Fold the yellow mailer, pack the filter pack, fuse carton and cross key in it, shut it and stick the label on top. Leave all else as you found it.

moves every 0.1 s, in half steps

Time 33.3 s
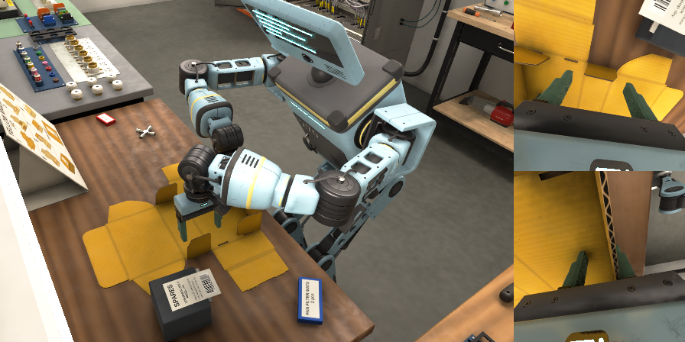C539 R489721478508598481585504552041e454658558 L473699427500600500415500447084e547651413

L496506499
L496524499
L493546497500502500500
L491568495
L489576495500502500500
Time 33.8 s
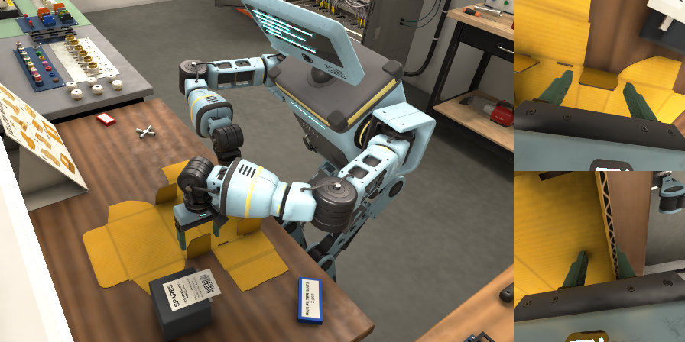C539 R489721478508598481585504552041e454658558 L471709427500600500415500448084e547656413

L500556500
L509522505
L513490508
L513474508
L518466512e515478490
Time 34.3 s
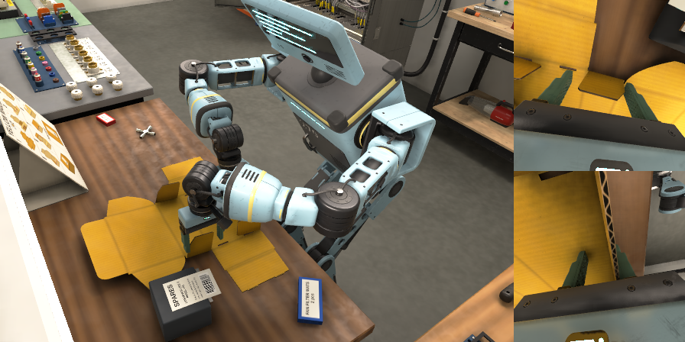C539 R489721478508598481585504552041e454658558 L474710429499600500415499448085e548658411

L524464515e515472490
L533468520
L538472523
L542482528
L544490528
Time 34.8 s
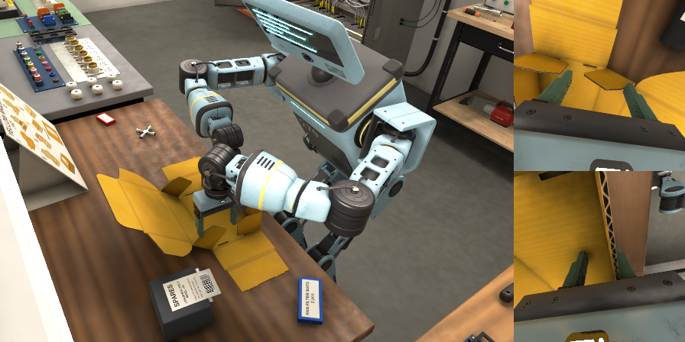C539 R489721478508598481585504552041e454657558 L484702435498600500415498448085e554653407

L546498528
L546506528
L538512523
L527516516
L515524508
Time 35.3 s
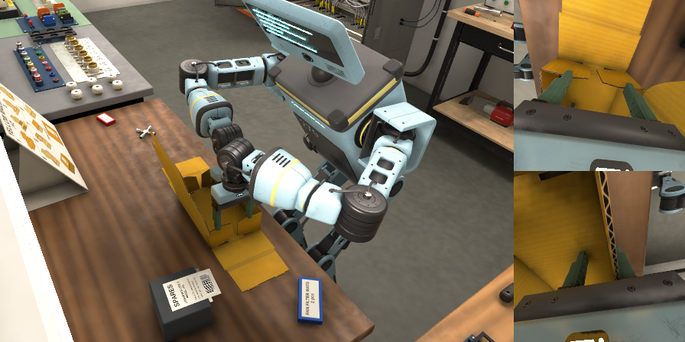C539 R489721478508598481585504552041e454657558 L493702441498600499414498448084e560654404

L507534503
L502534500
R498528498
hold
hold
R498506500
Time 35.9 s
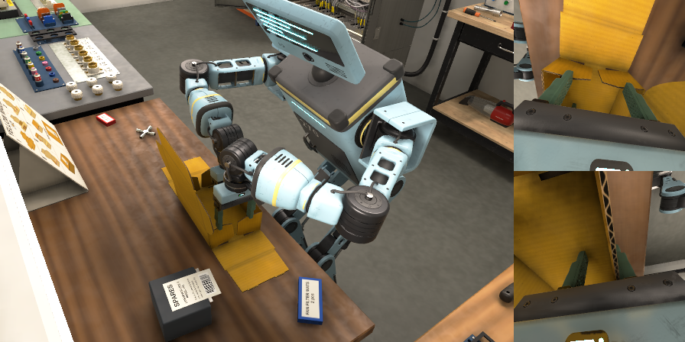C539 R489721478507598481585504552041e454657558 L494703441497600499415497448083e561655404

R498478500
R498430498
R494390501502502498500
R484390512502510498500e499438520
R469414527504522497490 Le498506500
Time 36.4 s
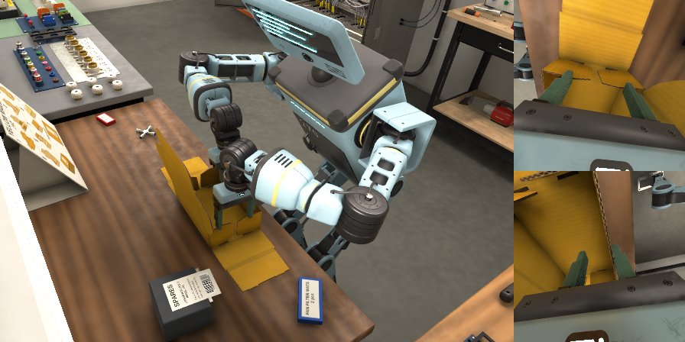C539 R489704478509598482586502550041e454648560 L493703441497600499415497448083e561655404

R441450551508544497500
R415482573510562497492
R405498584512570496500e487490593
R403498588512572498493e493490592
R405498586512572498500e498492587
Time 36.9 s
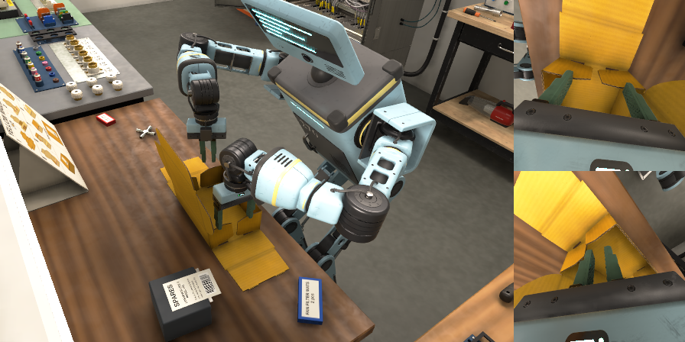C539 R467694499502599486600497495017e451643582 L493703441497600500414497448084e561654404

R407500586512572496493e503494578
R413510583512572496500e504504572
R419526582512572496496e505512566
R432554578512572496500e506518556
R447572570512568498495
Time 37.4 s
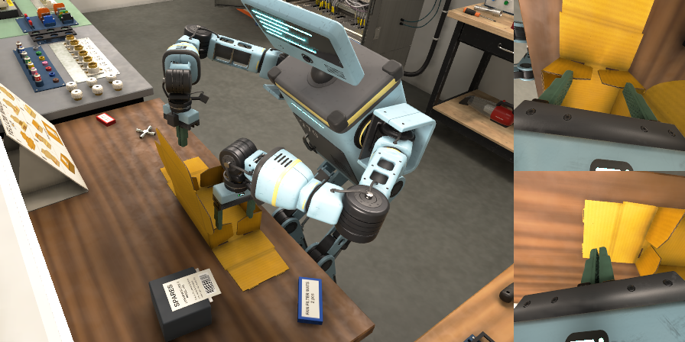C539 R445700523499600495574497433003e452644601 L493703441497600500414497448083e561654404

R463566554510554499500
R475548536506538499500
R486526516502518500500
R494510503502504500500
R498502498
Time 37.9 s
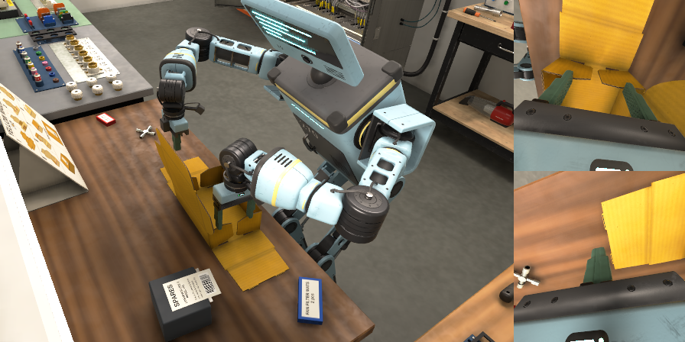C539 R440710532499600500551500414000e453649607 L493703441497600500414497448084e561654404

hold
R497502496500500500500
hold
R495520497 L504532497501500494490
R491554495 L506532499
R491566493 L506528499
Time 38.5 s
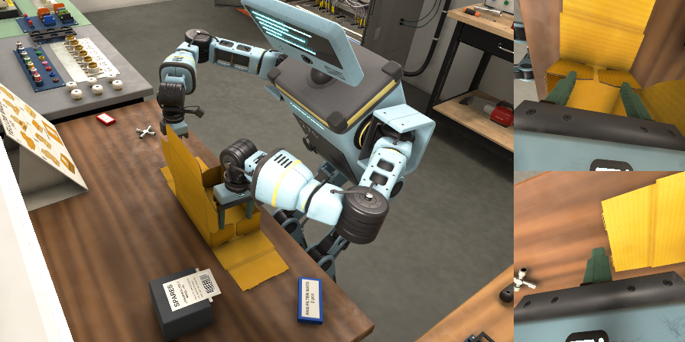C539 R439715532499600500551501414000e452651606 L494703442497600499414497448073e561654404

R497550492500498500500
R504524487500498500500e496506484 L504526497501500494500
R511510480e497496480
R513506478
R507504481
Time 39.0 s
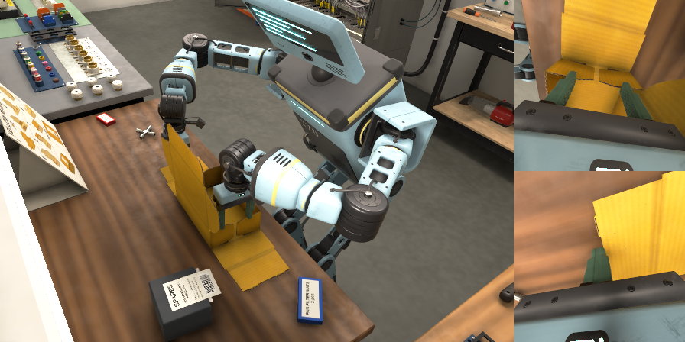C539 R440722529499600501552502414000e451653603 L494703442498600500414499448073e561653404

R506494487
R508474487
R510456482
R511450478
R512456474
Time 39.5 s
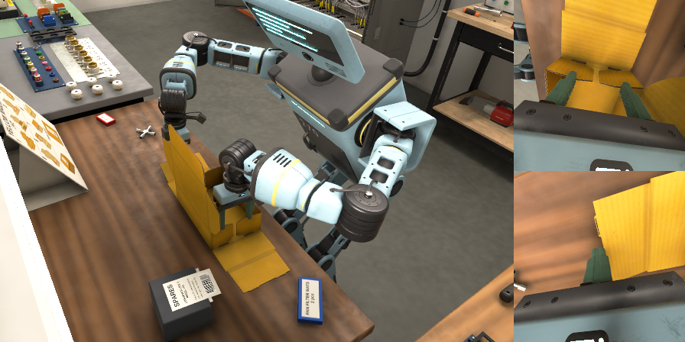C539 R441714527499600502551502414000e451650601 L494703441499600500414499448073e561653404

R518462467
R523466460e498478470 Le496510501
R526474454e499478462
R512488474
R486506518
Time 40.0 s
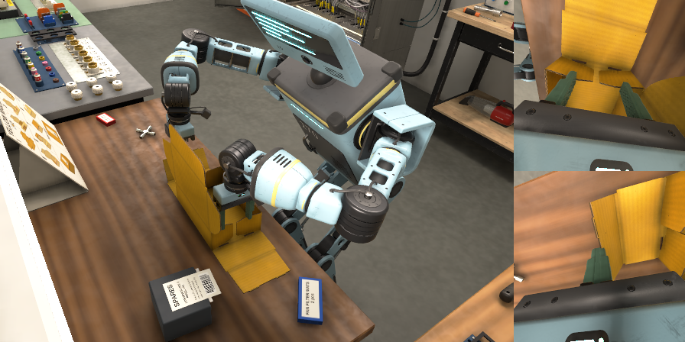C539 R446706519499600501552502414000e451646595 L494703442499600500414499448073e561654404

R468522547
R467542551
R477552536
R488556516
R501538494
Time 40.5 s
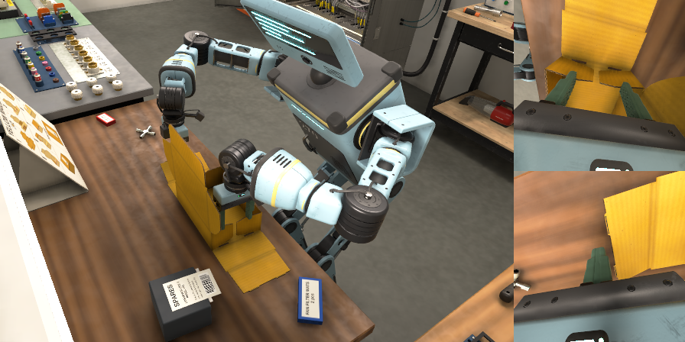C539 R440717529499600500552501414000e452652604 L494703442499600500414499448073e561654404

R511502476e495490478
R518470467e494476473
R519454465
R520450467500500498520
R516452471
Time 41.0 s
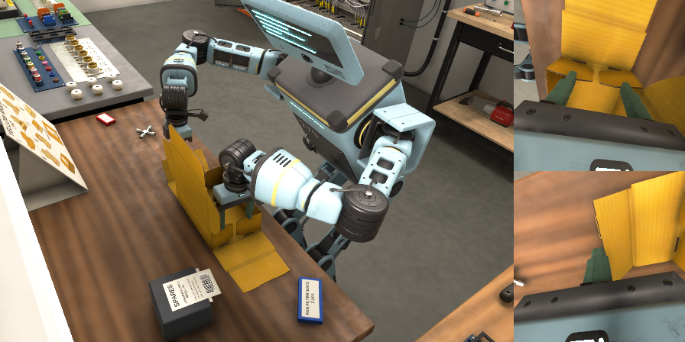C539 R444710522499600501552501414000e451648598 L494703442499600500414499448073e561653404

R515456476500500500540
R513464476500500500528
R513476476500500500531
R513484476
R513490476493500495519
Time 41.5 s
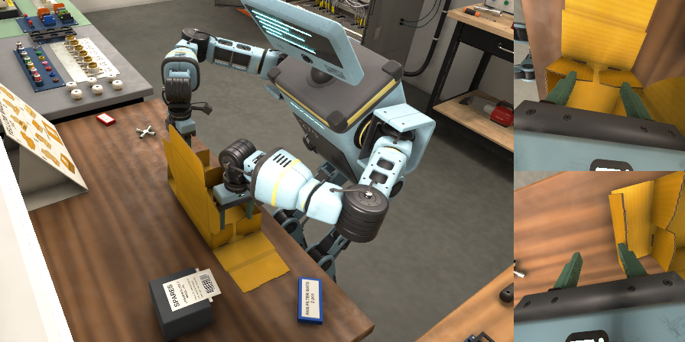C539 R448701516499600500551501414060e451644593 L494703442499600500414499448073e561653404

R514496474480500487500
R516498469471500482500e499518524
R521500461469500480500e499520522
R526502454467500480500e496526517
R527508452467500480500e498534514
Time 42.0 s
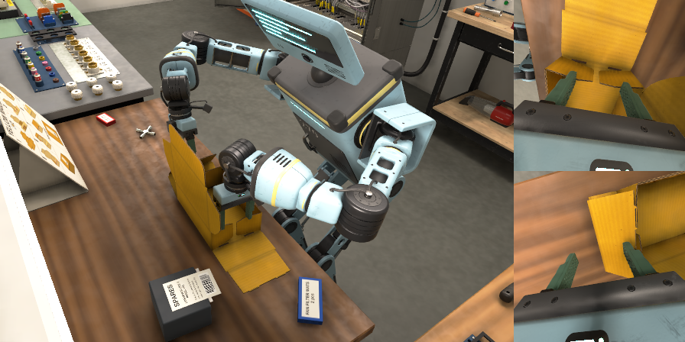C539 R453700507514596476550472418075e451649597 L494703442499600500414499448073e561653404

R526510454471500482500e497536510
R526514454473500484500e498530498
R527516452480500487500
R527514452486500490500
R527514452495498495493
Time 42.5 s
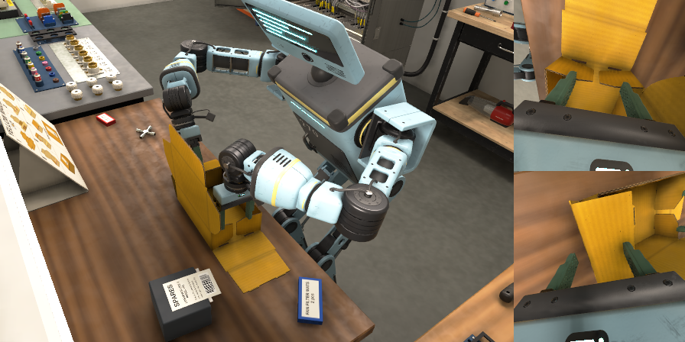C539 R460703496525587457545450426075e450656596 L494703442499600500414499448073e561653404

R527514452502498502500
R521516461511500508486
R510520482522500513500
R497522496527502520492
R490524499524502527500e505464451
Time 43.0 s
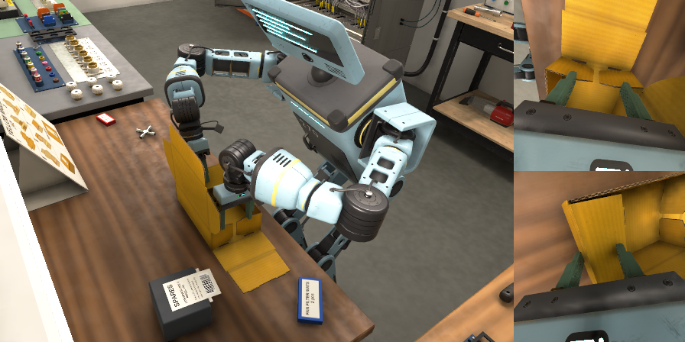C539 R465707488517593468548463421053e450653582 L494703442499600500414499448073e561653404

R486522498521502531492
R484518500519502534500
R486516498514502530494
R486516498510504525500
R486516498507504521495
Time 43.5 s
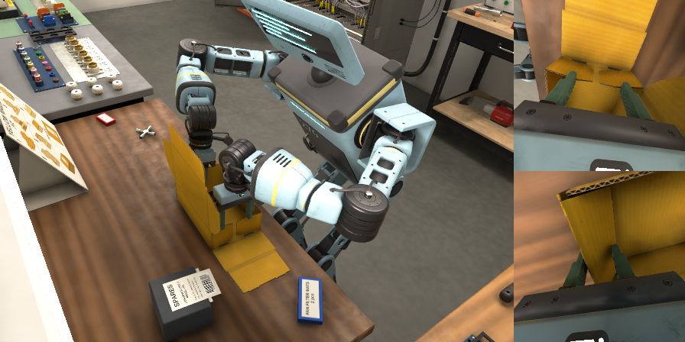C539 R462711488490598482553490416039e452646572 L494703442499600500414499448073e561653404

R486516500505502520500
R484518500501502522490
R480518499496504527500
R471518498490504530490e502494498
R465516499486502530488e501494504
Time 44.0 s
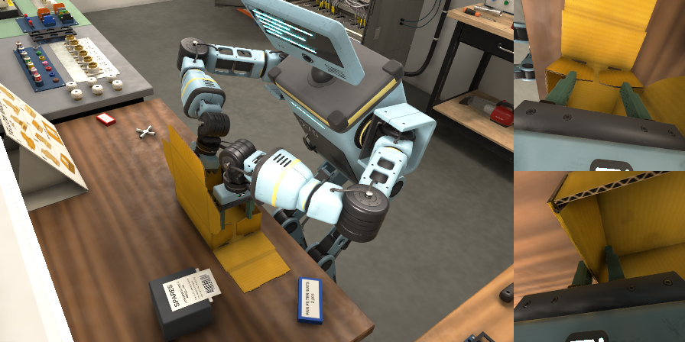C539 R458714488468593481552500414018e453644569 L494703442498600500415499448073e561653404

R471512496487500522500
R480508499
R488506502501502504500
hold
hold
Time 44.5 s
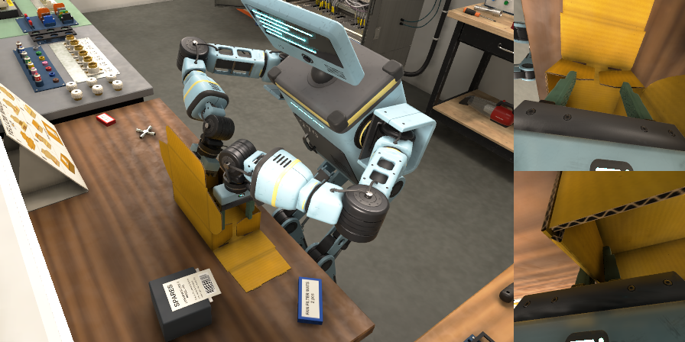C539 R455715487459588475552500415014e453644569 L494703441499600500415499448073e561653404

R492504503
R490504497502500500497
R484506488500494500500
R482510486500494500497
R487516492
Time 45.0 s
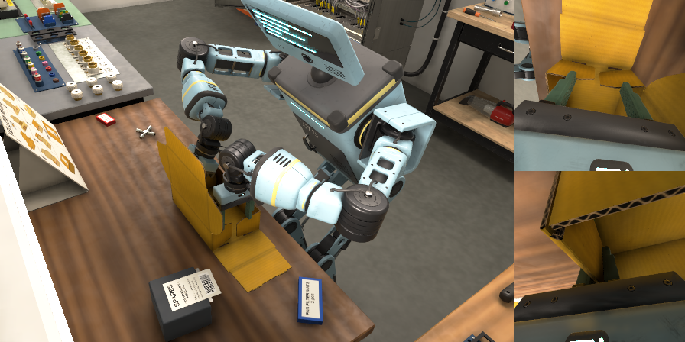C539 R453715486460588474555500417012e452644569 L494703442499600500415499448073e561653404

R493520495502500500497
R495520497
R495524497
R497528496
R497530496
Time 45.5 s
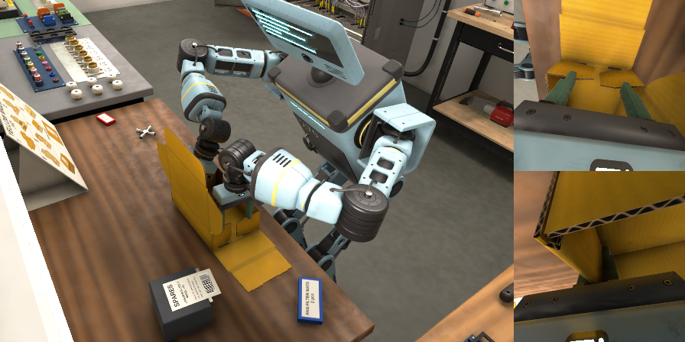C539 R452717486459587473556501417011e452646569 L494703442499600500415499448073e561653404

R498534498
R498538498
R498544498
R497544496
R497542496
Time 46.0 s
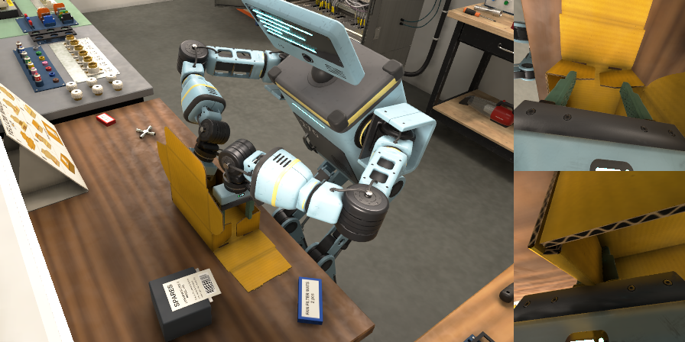C539 R453719486461588475555501416011e452647569 L494703442499600500415499448073e560653404

R497538496498500502497
hold
hold
hold
hold
R495526493498500502495
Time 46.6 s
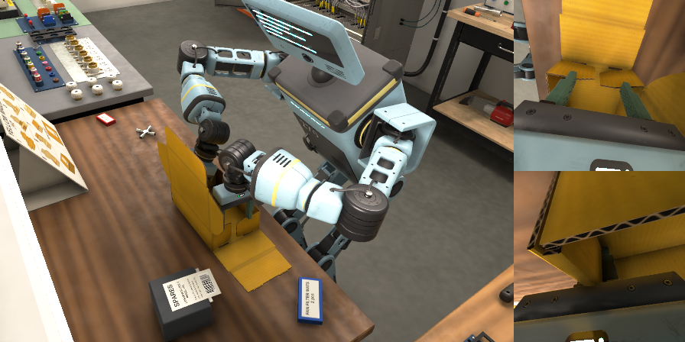C539 R453719486461588475555501416010e452647569 L494703442499600500415499448073e560653404

R491518491 L504522497
R491516491 L504502497
L507480495500498498491
L514464474500476500500
L527460452500452500481
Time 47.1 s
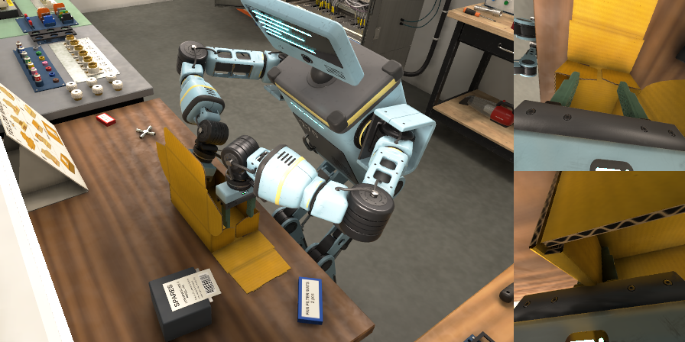C539 R452719485461589475556500417009e452647569 L497698438500600500422500438057e563652403

L539476434500432500500
L546492423500420500485
L549500418500416500500e573496475
Re499502494 L548504423500418500485
L544514429500418500500
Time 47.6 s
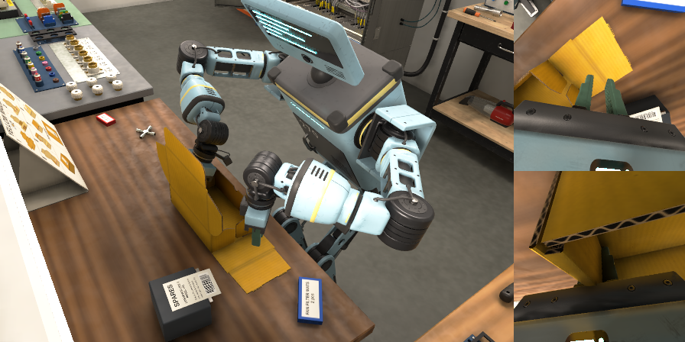C539 R452719485461589475556501417009e452646569 L510696418499600500485500401020e581651397

L543530431500416498487
L536548438500418500500
L531560449500422500494
L523554462500436500500
L514540474500454500500
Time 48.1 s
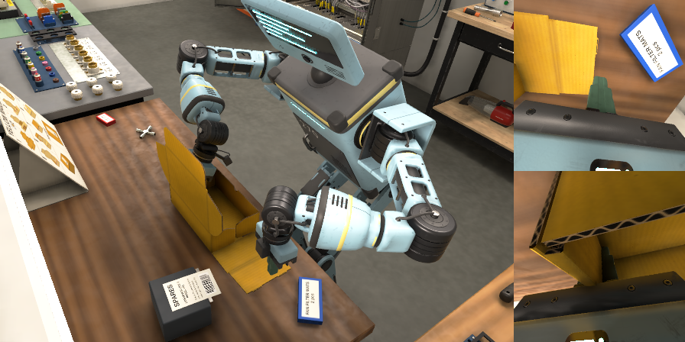C539 R452719485461589475556501417009e452646568 L519709405500600500551500414000e594657395

L506522487500478500500
hold
L498502500500500500500
L498500498
L500506498
L504536499500498500500e506504499
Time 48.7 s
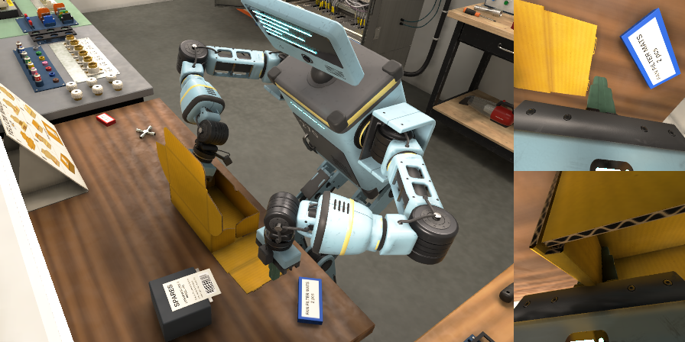C539 R452719485461589475556501417009e452646568 L520711404500600500556500417000e595658394

L506564501500494498500
L502558502
L497536505
L490516512
L484506518
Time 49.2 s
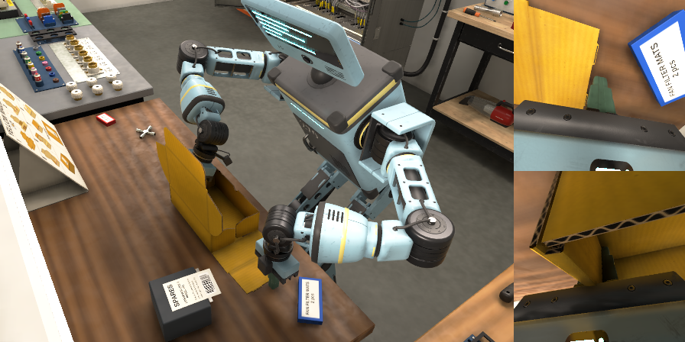C539 R452719485461589475556501417009e452646568 L520721405500600500559499419000e595661394

L484506518
L490502514
L492484511
L490464512
L486452516
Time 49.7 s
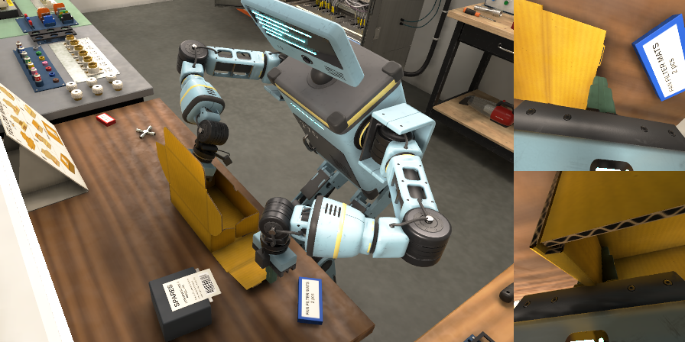C539 R452719485461589475556501417009e452646569 L518717407501600499559499419000e593660395

L485454522
L480460529
L475466536e474480504
L469472541
L471482538
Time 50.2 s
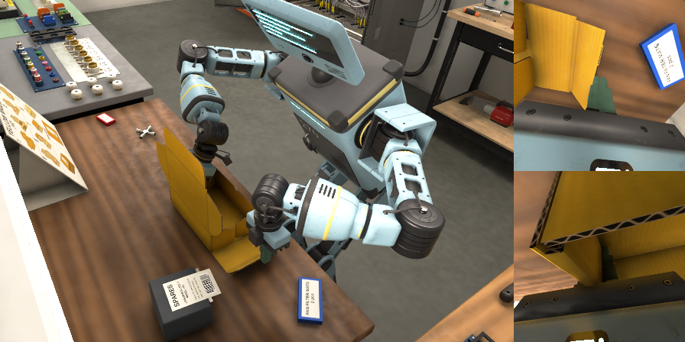C539 R452719485461589475556501417009e452646568 L513705414501600499559499419000e587655395

L497502505
R497516496498502502500 L523518464
L535534449
L530548455
L516554473
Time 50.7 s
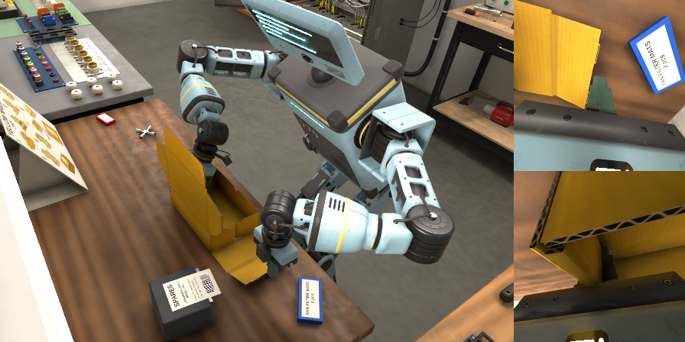C539 R452719485461589475556501417009e452646568 L519714406500600500558500419000e594658395

L505550491
L490520512
L479486525e480488501
L474462530e476480501
L476452532500500500520e472476504
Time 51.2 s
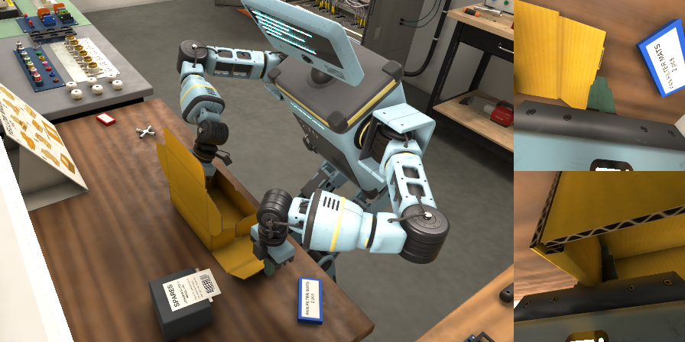C539 R452719485461589475556501417009e452646568 L516712410501600500558499419000e591658395

L476450530
L481452525500500500540
L485462520500500500530
L483470521500500500534
L483482521
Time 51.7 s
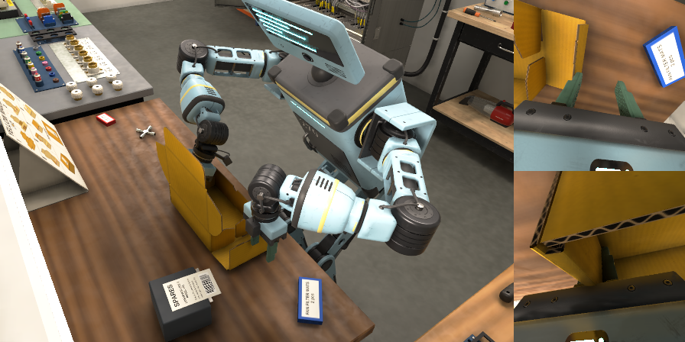C539 R452719485461589475556501417009e452646568 L511701417501600499558499419060e585653396

L483488521502500502520
L483492521514500510500
L481496523525500519500
L476500530531500522500
L469502539531500522500
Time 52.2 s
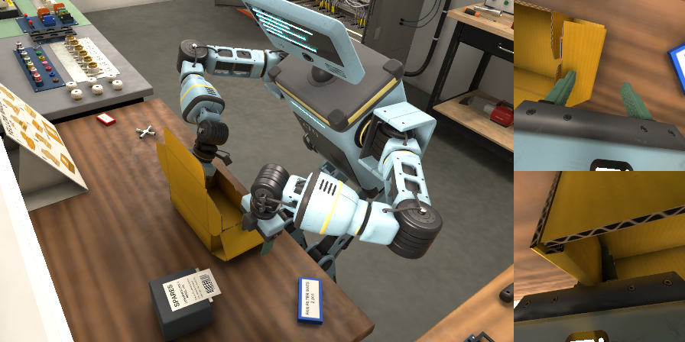C539 R452719485461589475556501417009e452646568 L506700424487598517557522421075e586655396

L468506543531500520500
L468510543531500520500e510518499
L468514543527500518500
L468516543523500517500
L468516543518500512500
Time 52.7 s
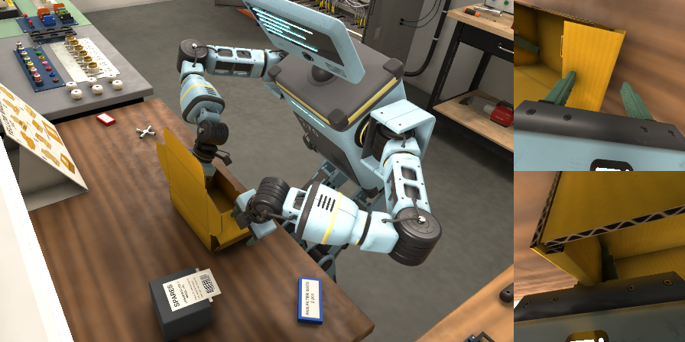C539 R452719485461589475556501417009e452645568 L498702435471587540551549430075e588661395

L468514543511500507493
L468514543502500502500
L469516541493502495489
L479518525482502488500e443484512
L493522505473500484493e453474511
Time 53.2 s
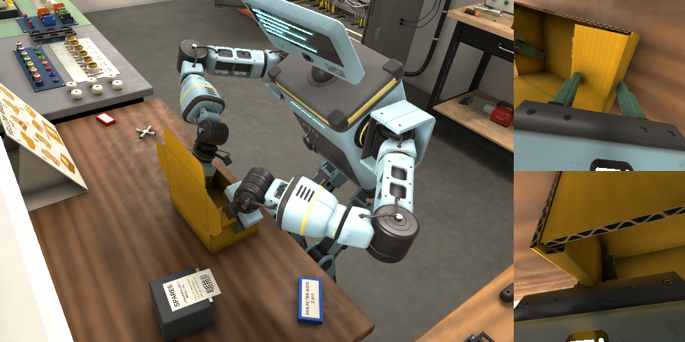C539 R452719485461589475556501417009e452646568 L491706444475590535553543426055e577661397

L497524492468498486500
L493524491465498493490
L492522487463498495492
L488520490465498497495
L492518487470496500500
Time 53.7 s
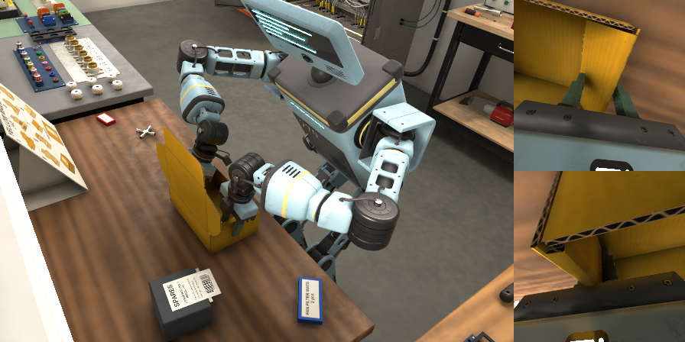C539 R452719485461589475555501417009e452646568 L490711442481598503556513418040e567656401

L494516487476496503490
L494516487480498505500
L492516487481498507490
L491518481477496511500
L487520480477496519490
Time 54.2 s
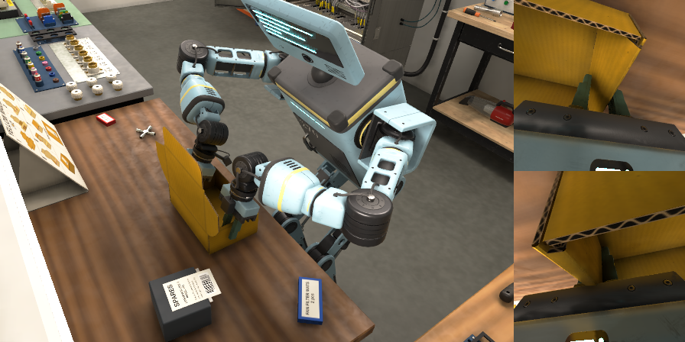C539 R451719485461589476554501416009e452646568 L489713439475595483558500419023e563655402

L486520474479498523490e511502494
L484518472481500525490
L487514478
L492512487495498505493
L494510489496496501500
